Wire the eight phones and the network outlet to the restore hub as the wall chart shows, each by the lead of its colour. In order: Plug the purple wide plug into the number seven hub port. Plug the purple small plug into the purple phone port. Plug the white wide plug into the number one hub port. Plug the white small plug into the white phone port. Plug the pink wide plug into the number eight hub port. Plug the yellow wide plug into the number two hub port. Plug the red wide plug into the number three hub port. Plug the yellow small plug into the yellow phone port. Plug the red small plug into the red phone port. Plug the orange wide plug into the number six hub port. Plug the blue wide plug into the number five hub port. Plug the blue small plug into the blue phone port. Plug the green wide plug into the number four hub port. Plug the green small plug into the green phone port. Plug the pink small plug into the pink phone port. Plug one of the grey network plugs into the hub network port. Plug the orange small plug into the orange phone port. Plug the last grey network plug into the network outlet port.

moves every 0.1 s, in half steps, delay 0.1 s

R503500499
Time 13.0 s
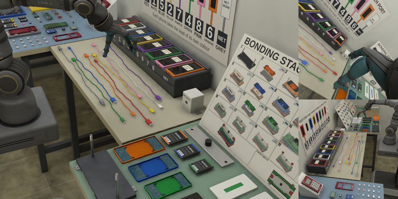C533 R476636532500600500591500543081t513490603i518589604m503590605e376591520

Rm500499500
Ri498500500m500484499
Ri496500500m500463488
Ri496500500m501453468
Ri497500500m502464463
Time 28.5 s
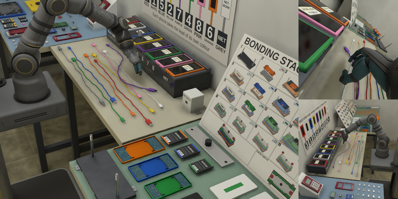C533 R492694601522597508526502403016t514519590i514559591m505536562e413610584

R544514408504578505500t500498500i500497500m500501500
R537512422503566502500t500499500
R529510440503550502500t500501501m500500501
R518506464502530501500
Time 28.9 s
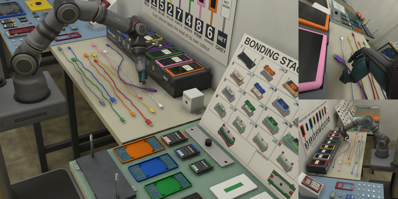C533 R499696585522598500480505402014t514520590i514556591m505537562e425619583

R511502481502516501500t501504499i501495498
Rt501511496i502488495m500500498
Rt501500500i500501500m500500501
Rt500498501m500500501
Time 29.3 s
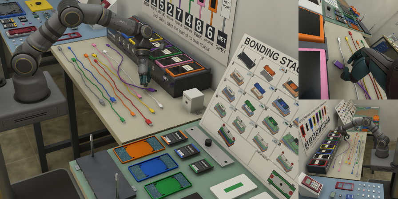C533 R500697582521598500473505404003t515527589i516549589m505536561e427621582

Ri499507503m500500501
hold
R500502500t500501501i500499501
R498516499t500504499i500496499m500500499
R498532499500498500500t500502500i500498500m499500500
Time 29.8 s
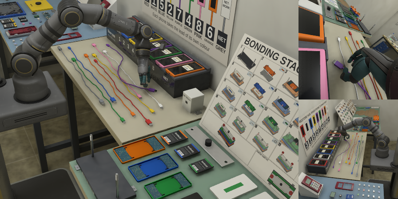C533 R500697582521598500473505404009t514524591i515555592m505536562e427621582

R498538499t501505498i501495498m500500499e512510495
R500534500t500499500i500501500m500500501
R501524498t500499501
R500518500m500500501
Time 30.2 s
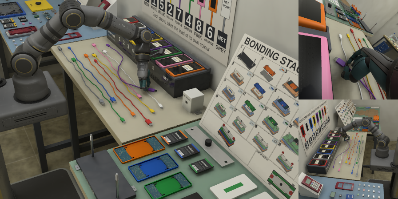C533 R500702582521598500474505404004t515527589i515552591m505536562e429622582

R500510500
R500510500i499501502
Ri499502503
hold
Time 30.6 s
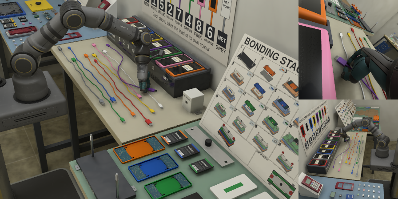C533 R500704582522598499474505404006t515525591i515552590m505536563e429623582

hold
R502506501t500505500i500498503
Ri500498502
Ri500497502
R503506504t500503500i499502501
R503506504t500503500
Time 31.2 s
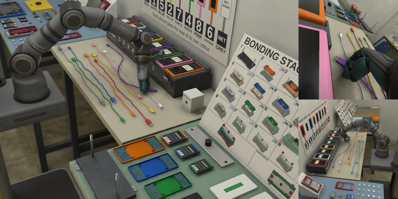C533 R500704582521598499473505404001t515530591i515550591m505536563e429623582

hold
Rt500504499
hold
Rt500504500i500502502
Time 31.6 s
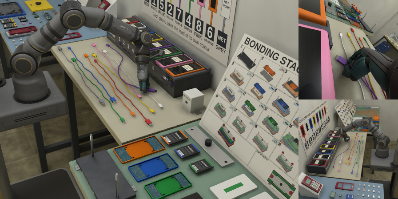C533 R500704582521598499474505404000t515534590i515552590m505536563e429623582

Rt500503500
R502502501t500503500
R502496501t500503500
R502484501t500503500
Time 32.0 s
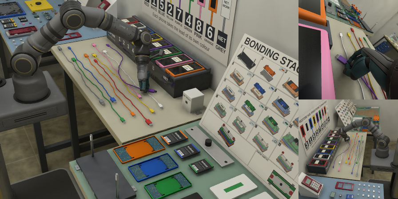C533 R500703582521598499474505404000t515537591i515552591m505536563e429623582

R501474503t500503498i500497500m500500499
R499466502t501506496i501492497m500500498
R498468503t501507495i501491496m500500497
R498476503i501493497m500500497
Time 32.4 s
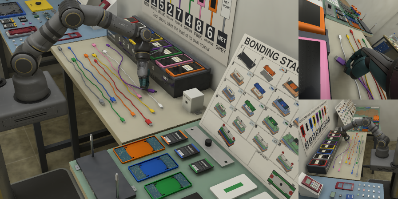C533 R500699583521598500474505404000t515540589i515549590m505536561e428621582

R499486502
Rt501506496i501493497m500500498
R500496500t501507495i501492496m500500498
Rt501505497i501494497m500500497
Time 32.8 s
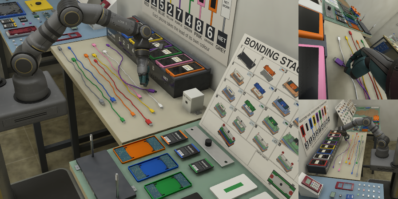C533 R500697583521598500474505404000t515540589i515548590m505536558e427620582

Rt500501499i500498499
Rt500498500i500501500m500500497
Rm500500499
Rt499492503i499506501m500500501
Rt498481504i498514502m500500505
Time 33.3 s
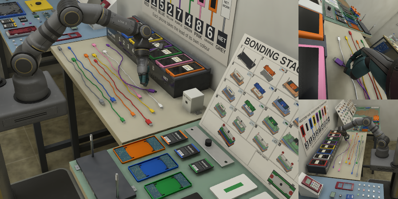C533 R500697583521598500474505404000t515539589i515550591m505536555e427620582

Rt498474503i498519501m500500505
Rt498478500m500500505
Rt499485499i499508499m500500504
Rt500494498
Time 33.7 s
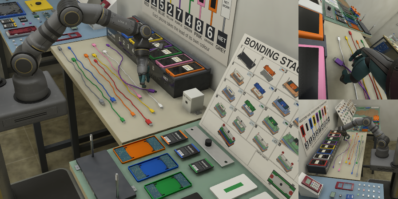C533 R500697583521598500474505404026t512513592i513568592m505536561e427620582

hold
hold
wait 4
R501488498
R501478498
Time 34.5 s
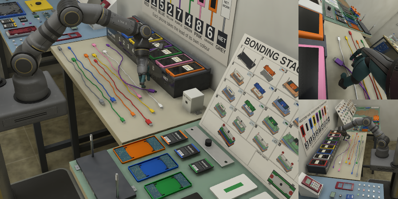C533 R500697583521598500474505404031t513510591i513570592m505536563e427620582

R500476500
R500484500
hold
hold
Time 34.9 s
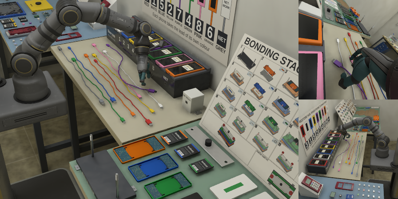C533 R500694583521598500474505404031t513510591i513570592m505536563e426619582

hold
R502510492t500502500i500497500
R502520485t501508500i501492500
R502522485t502512500i502488500
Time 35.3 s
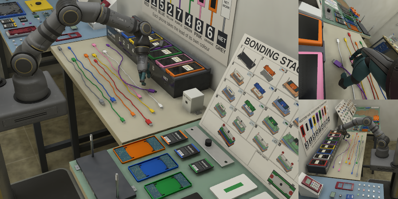C533 R500694582521598500474505404029t513510591i513568592m505536563e426619582

R501514489t501508500i500495500
Rt500504498i500496498m500500498
Rt499495500i500498500m500501500
R500500500500498500500t501500500i500496500
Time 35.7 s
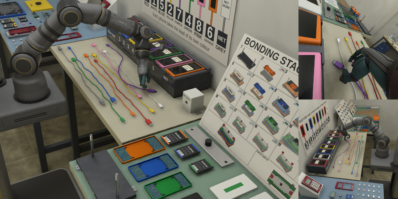C533 R500697581521598500474505404016t513519590i514559591m505536562e427620581

Rt500500501i500497501m500500501
Rt500504500
Rt500504500
R505502498t500502499i500497499
R522512494i500498499
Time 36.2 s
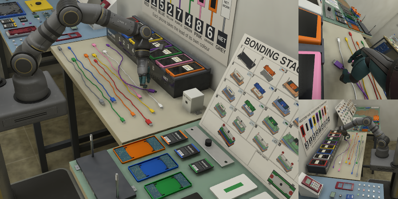C533 R500697581521598500474505403013t514521591i514556592m505536563e427620581

R538524489i500501500
R540534490t500499500i499503500
R527536492
R504528500i500502500
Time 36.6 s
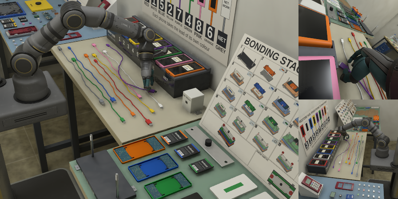C533 R505700579521598500474505404012t514521590i514556591m505536563e431624582

R485516503
R474506506
R471500507
R476502507
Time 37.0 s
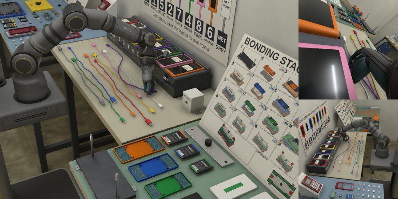C533 R504704580521598500474505403014t514521590i514558591m505536563e431625582

R483504506
R489504503
R492504502
Ri499500501
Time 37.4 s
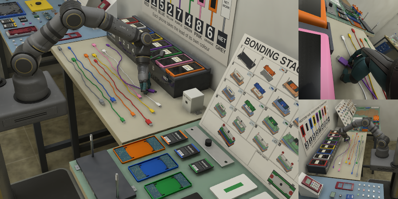C533 R500704581521598500475505403014t514521590i515558591m505536563e429622582

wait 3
Ri499501501
Rt501502501i500498501
Rt501504500i500495500
R499502502t501504500
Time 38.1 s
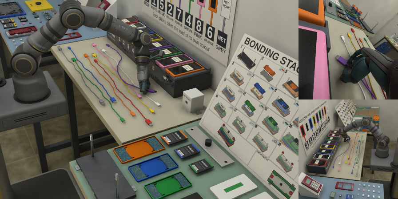C533 R500704581521598499475505403013t514521590i514557591m505536563e429622582

Rt500504500i500495500
Ri500495500
Rt500502500i501495500
Rt500502500i501495500
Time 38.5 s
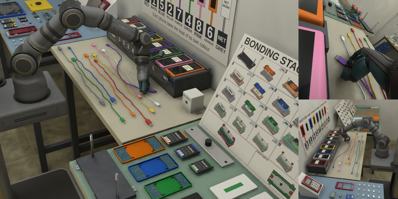C533 R500704581521598499474505403007t514526591i515554592m505536563e429622582

Rt500502500i500499500
R503504502t500502500
Rt500502500
Rt500503500
R502504501t500503500
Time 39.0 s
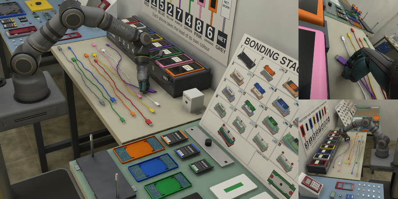C533 R500704581521598499474505403003t515530591i515553592m505536563e429622582

Rt500503500
R502500501t500503500
R502494501e499500493
R501482503t500503500e495496493
R501472503t500503500e492492493
R499464506t500503500
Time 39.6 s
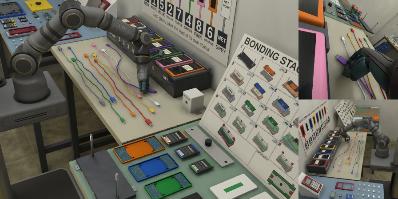C533 R500703581521598500474505403000t515533591i515553592m505536563e429622581

R497466505t500503500
R498476503t500504500
R499486502t500499499i500498499
Rt501504496i502493497m500500499
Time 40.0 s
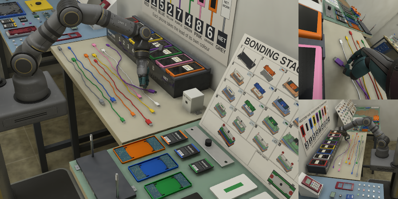C533 R499698582521598500474505403000t515536591i515553592m505536563e427620581

Rt500500499i500497500
Rt500500501i501496501
Ri500496501
Rm500500501
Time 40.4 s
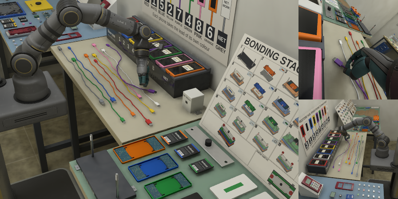C533 R500697582521598500474505403000t515537590i515549592m505536562e427620581

R500502500i501495499
R500512500t500503498i500497498m500500498
R500524500
R500530500m500500497
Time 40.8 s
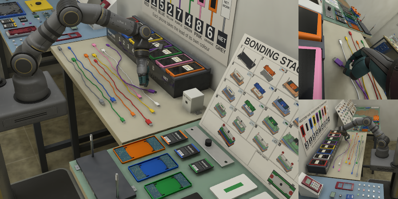C533 R499697582521598500474505403000t515536591i516545592m505536562e427620581

R500530500m500500497
R500522500
R500514500
hold
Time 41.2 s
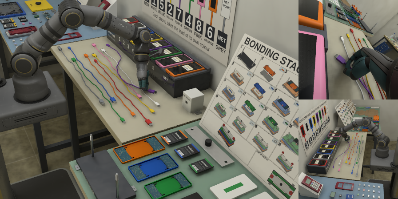C533 R499702582521598500474505403000t515537590i516546592m505537558e428622582

hold
hold
Rt500502499i500499500
R503502499
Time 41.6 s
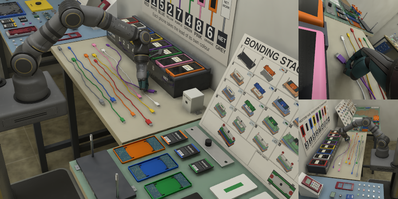C533 R499703582521598500474505403000t515537590i516546591m506536558e428622582

Rt500494501i500505501m500500501
Rt498482503i498517502m500500502
Rt498474501i497524501
Rt498478501i497523501m500500504
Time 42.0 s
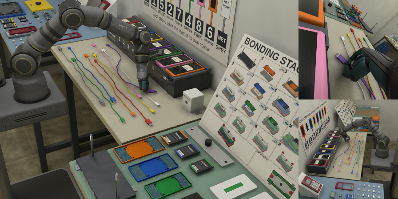C533 R499703582521598500474505403006t514527592i515554592m505536559e428622582

Rt499486500i499512499
Rt500494499i499504499
Rt500498498i500500499
Ri500499500
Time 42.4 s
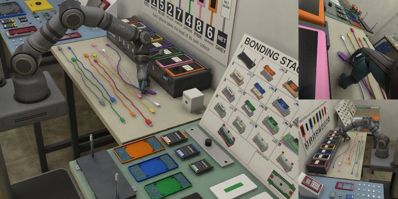C533 R500703582521598500474505403032t512509592i513571591m505536562e429622582

Rt500500499
hold
R500500500
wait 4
R500496500
R500480500
R500460500
R500444500
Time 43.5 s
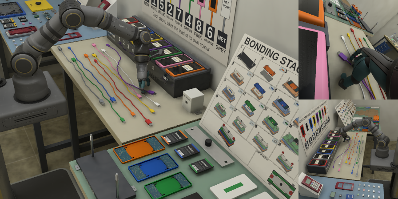C533 R500702582521598500474505403031t513509591i513570592m505536563e428622582

R500440500
R501454498
R501474498
hold
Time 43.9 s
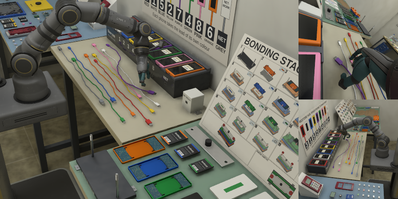C533 R499693582521598500474505403031t513509591i513570592m505536563e425619582

R500496500
hold
hold
hold
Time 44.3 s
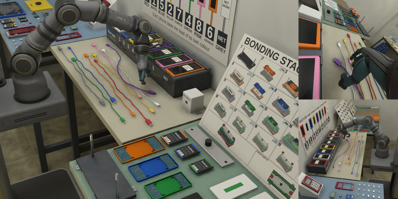C533 R499692582521598500474505403031t513509591i513570592m505536563e425618582

R502512492500512500500t500503500i500497500
R503522486500524500500t501508500i501492500
R504526481500528500500t502512500i501489500
R503524483500526500500i501493500
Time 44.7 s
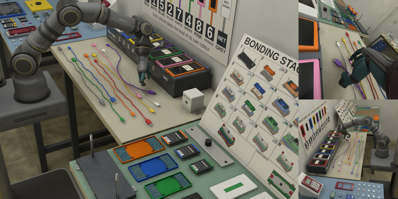C533 R500694581521598498467505406025t513514591i513565592m505536563e426620582

R502516488500518500500t500504498i500496498m500500499
Rt499495500i500498500m499500500
Rt500499500i500496500
hold
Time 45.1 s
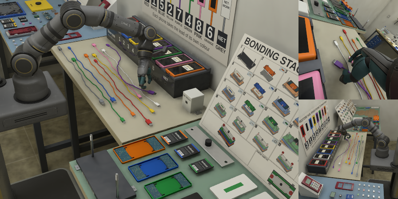C533 R500697579521598496457505410017t513517591i514558591m505536562e429623582

Rt501504500
Rt501504500i500499500m501500500
Rt500507498i501493498m501500499
R501502498500498500500t500501500i500498500m501500500
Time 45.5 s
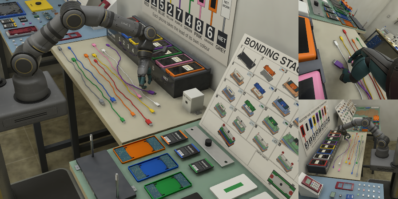C533 R500697579521598496458505410011t514522590i515555591m505536562e429623582

R499510497500484500500t500502500i500498500
R500520496500468500500t501506498i501495498m500500498e486484488
R498528495500460500500t500501500i500501500m499500500e485482485
R498532495500462500500t500501500i500498500
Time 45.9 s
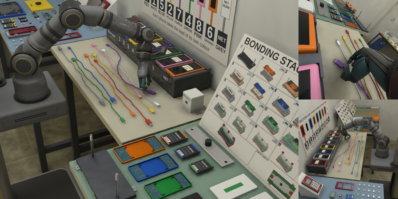C533 R500699578521598498468505406004t515526589i515551590m506536561e429622581

R499530497500476500500t500498501i499503502
R500524500
R500516500
hold
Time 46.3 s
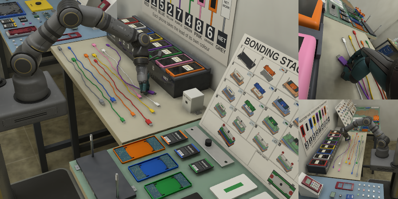C533 R500704578521598501481505402007t515525590i515553592m505536562e427621580

R500506500i500501500
hold
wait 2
R500502500t500505500i500496501
hold
